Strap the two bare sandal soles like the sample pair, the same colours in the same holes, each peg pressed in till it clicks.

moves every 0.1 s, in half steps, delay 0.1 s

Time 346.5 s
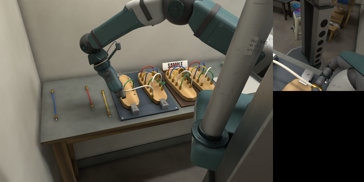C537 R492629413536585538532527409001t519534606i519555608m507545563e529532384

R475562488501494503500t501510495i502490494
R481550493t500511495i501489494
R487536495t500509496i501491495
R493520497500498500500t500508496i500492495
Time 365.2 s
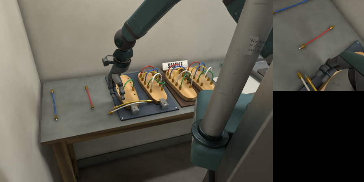C537 R489628408520587455452548573057t515514625i521586626m504584625e548505380

R513506501518508532500t500509500i500489500m500488500
R513506501518508532500t500509500i500488500m500489500
R513506501518506532500t500503500m500495500
R512504502518506532500t500503500i500493500m500496500
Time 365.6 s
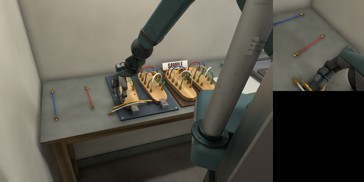C537 R491629409497594467447527580031t515525625i521573626m504569625e553500378

R512506502517508534500t500502499i500497499
R513508501517508534500t500507498i500496498m500497499
R513508501517506534500t500502500i500497500m500499500
R511506500518506532500t500504499i500496499m500499499
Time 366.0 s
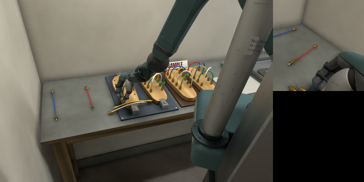C537 R492630409473594479447504585022t515529624i521565625m504565625e554500379

R511508500517506534500t501506498i500494499m500498499
R511508500517506534500t500498500i500502500m500501500
R511510500517506534500t500496501i500504501
R510508502516504532500
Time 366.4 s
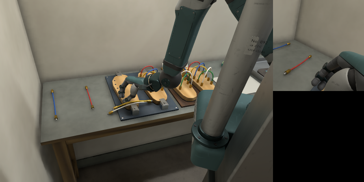C537 R494631410451587492453481586014t516534622i521561624m504564624e549506383

R506506500509502521500
hold
hold
hold
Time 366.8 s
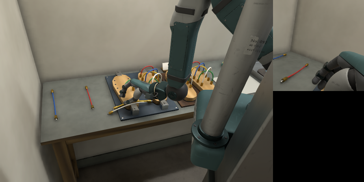C537 R495632410439579499458469585022t515529624i521565625m504566625e544513387

R499500502500500500500
hold
hold
R500498500
hold
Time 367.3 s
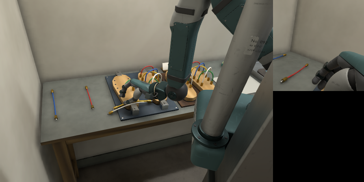C537 R495632410439579499458469585022t515529624i521565625m504566625e544513387

hold
hold
R490516498500498500500
R478534496500496500500
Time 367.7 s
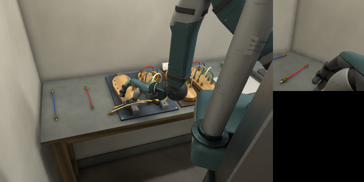C537 R494632410439579499458469585022t515529624i521565625m504566625e544513387

R477540498
R485536501
R495530502
R499524504
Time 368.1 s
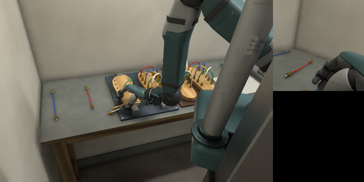C537 R491640410439579498457469584022t515529624i521565625m504566625e539520388

R499514504
hold
hold
hold
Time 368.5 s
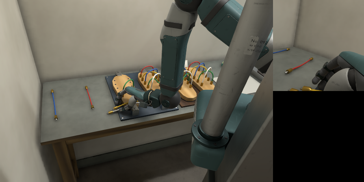C537 R490642410439579498457469584022t516529624i521565625m504566625e537523389

Rt499502501i501497500m500497500
hold
Rt499503501m500497500
Rt499505500i500497500m500496500
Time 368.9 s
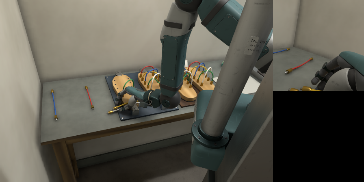C537 R490642410439579498457469584018t515530625i522563625m504563625e537523389

Rt500506500
Rt500507499i500497500m500496499
Rt501507499i500497500m500496499
Ri500497500m500496499
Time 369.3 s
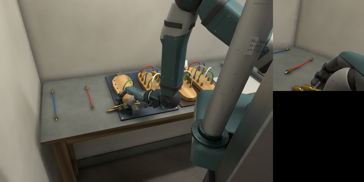C537 R490642410439579498457469584008t516537625i522560625m504559625e537523389

Rt500504499i500496499m500496499
Ri499496499m500496499
Ri499496499m500496499
Ri499496499m500496499
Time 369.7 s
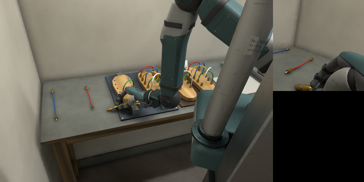C537 R490642410439579498457469584001t516540624i521557625m504554623e537523389

Ri499496499
R502490501i500495499
R502474501499500497500i500495498
R504452501497500492500i500494498
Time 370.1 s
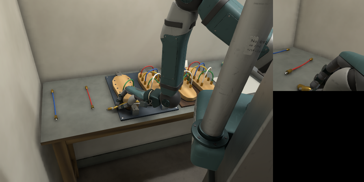C537 R490641411439579498457469585000t516539624i521554625m504553623e538523389

R507432503494502489500i500494498
R514416508491502484500i500494497m501498498
R520404510491502479500
R526398510492500477500i499494497
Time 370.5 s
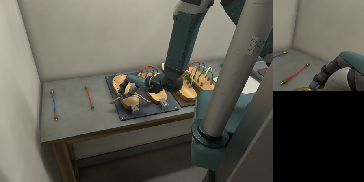C537 R493627412446584494455477586000t516538624i521550623m504552623e548507384

R528398511492500476500i499496498m500498499
R525404514495496474500i499497499
R518414515498492471500
R509436514504484472500i499497500
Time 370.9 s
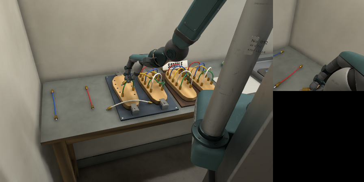C537 R498607414461592490451489587000t515538624i521550623m504552623e569488371

R501460513510478474500
R493480512513474477500
R489490511515472478500i500499499
R489494511516472480500i501502500
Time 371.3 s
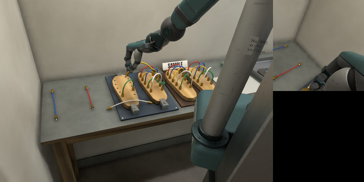C537 R499599416480598493437493577000t515538624i520549623m504552623e577484365

R489496513516472480500i501503500
R486500514516472480500
R485502516517472483500i500500499
R485504518518472486500i500498500
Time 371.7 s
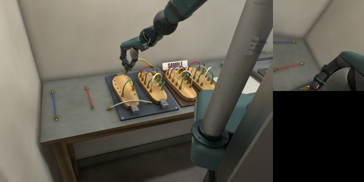C537 R497599420495600501421495562000t515538624i521551623m504552623e575485367

R484508520518470486500
R483512521518470486500i499497500
R480516524520472486500i499497499
R480516524520472488500i499496498
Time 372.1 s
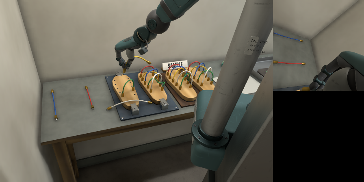C537 R494601424504599515410497543000t515538624i521550623m504552623e571487370

R482518525520472486500i499497498
R482530523520472488500
R482550523520474488500i500497498
R485568518516480493500i500496498
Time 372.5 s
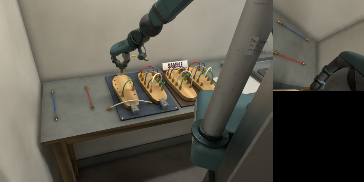C537 R490606430508595530403501524000t515538624i520551623m504551622e565491374

R488580510510490497500i500495498
R493580502504496501500i500496498
R496570500
R498556499
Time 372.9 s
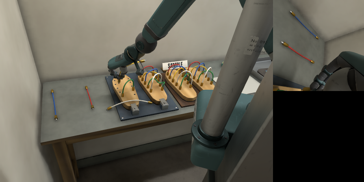C537 R488622432508593536401502517000t515538624i520550623m504551622e556499381

R500544500i500497499
R501528498
R500512500
hold
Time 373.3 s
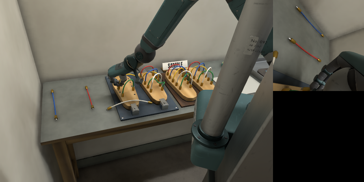C537 R487630432508593536401502517000t515538624i521550623m504551623e551505384

hold
hold
hold
hold
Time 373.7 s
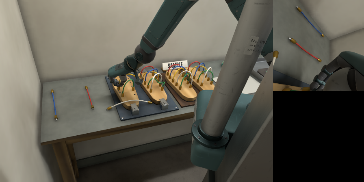C537 R487630432508593536401502517000t515538624i521550623m504551623e551505384

R503498499
hold
hold
hold
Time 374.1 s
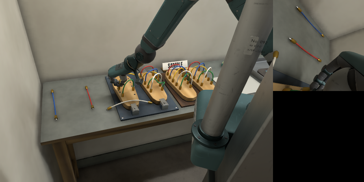C537 R488630432508593536401502517000t515538624i521550623m504551623e551505384

hold
hold
hold
R506502500
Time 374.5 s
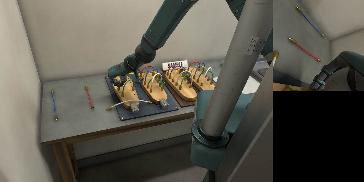C537 R488630432508593536401502517000t515538624i521550623m504551623e551505384

R512506502500502500500
R510508502
R504510501
R500510500
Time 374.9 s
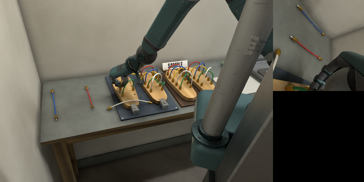C537 R489631432508593535402502518000t515538624i521550623m504551623e551505385

R500510500
R503508499496504500500
R501508498490510503500
R501508498485518505500
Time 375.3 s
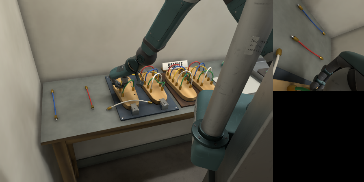C537 R489633432508594534402501520000t515538624i521550623m504551623e550506385

R500508500481524505500
R502508501481524505500
R502506501483522506500i500497500
R502506501484522507500
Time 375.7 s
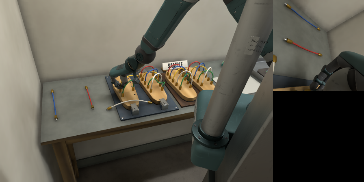C537 R489633432508597521406500535000t515538624i521550623m504551622e550506386

R501506503484522507500
R501506503486522508500
R503504503486522508500
R504504501486522508500i500498499
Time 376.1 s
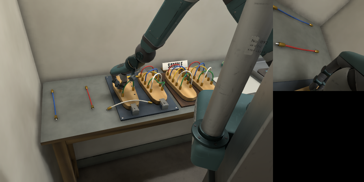C537 R489633432505599510413499549000t515538624i521549624m504551622e551506386

R502504501486520508500
R502504501492514505500
hold
hold
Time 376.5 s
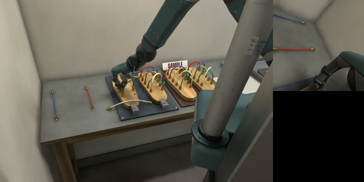C537 R489633432502600503419500559000t515538624i521548623m504551622e551506387

hold
hold
R500506500
R501510498
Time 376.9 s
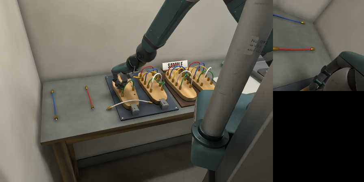C537 R489633432501600503419500559000t515538624i521548623m504551622e551506387

R503514499i500498500
R503516499
hold
Rt501504499i500499499m500500501
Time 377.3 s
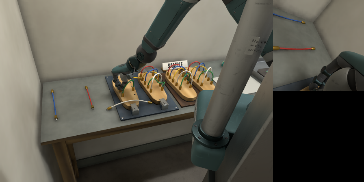C537 R489634432501600503419499559000t515538624i521548624m504549620e551507387

Rt501506499
hold
Rt501507499
hold
